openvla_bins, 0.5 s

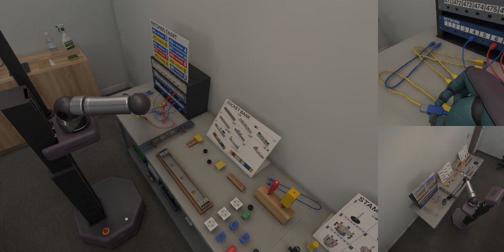R -393 -125 1470, -54 35 77, 50 -60 63, 4, tips 16 32 124, 16 57 126, 6 44 65, -10 43 58, -21 42 52. Base. Camera 1842, 2 -71 -70

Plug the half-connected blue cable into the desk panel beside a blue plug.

150 107 133 125 179 177 0 128 128 128 128 128 128 128 128 128 128 128 128 128 128 128 128 128 128
